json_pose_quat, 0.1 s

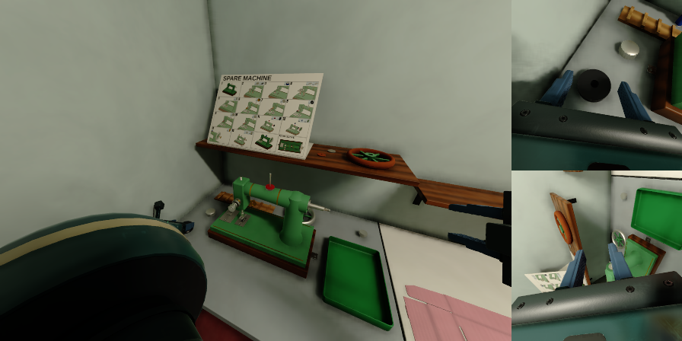R 475 -33 1155, 72 48 -50, -41 -29 -86, 37. L 257 641 842, 68 46 -57, 56 -83 0, 72. Base. Head 44 27. Camera 95 63 1358, 64 62 -46, 70 -72 0
{"right": {"position": [0.475, -0.033, 1.155], "rotation": [0.437, -0.768, 0.404, -0.238], "gripper": 0.037}, "left": {"position": [0.257, 0.641, 0.842], "rotation": [0.136, -0.848, -0.257, -0.442], "gripper": 0.072}, "base": [0.000, 0.000, 0.000], "head": [0.772, 0.479]}

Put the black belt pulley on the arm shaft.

{"right": {"position": [0.475, -0.032, 1.155]}, "left": {"position": [0.262, 0.646, 0.827]}, "head": [0.771, 0.480]}
